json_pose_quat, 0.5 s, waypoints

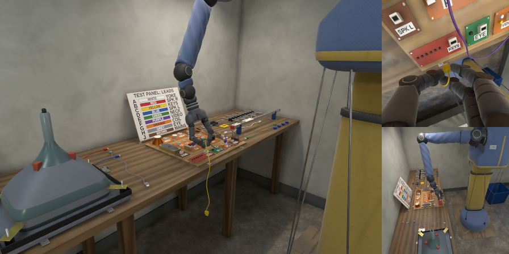R 225 -619 816, -14 36 -92, -94 26 24, 0, tips 0 -12 175, 15 19 179, -15 -3 173. Base. Camera 960 195 1232, -59 -75 -29, -78 62 0
{"arm": {"position": [0.225, -0.619, 0.816], "rotation": [0.050, -0.579, 0.792, 0.187], "gripper": 0.000, "thumb": [0.000, -0.012, 0.175], "index": [0.015, 0.019, 0.179], "middle": [-0.015, -0.003, 0.173]}, "base": [0.000, 0.000, 0.000]}

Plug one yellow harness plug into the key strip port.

{"arm": {"position": [0.186, -0.654, 0.827], "rotation": [0.051, -0.575, 0.794, 0.188], "thumb": [0.000, 0.011, 0.163], "index": [0.015, -0.006, 0.168], "middle": [-0.015, -0.011, 0.169]}}
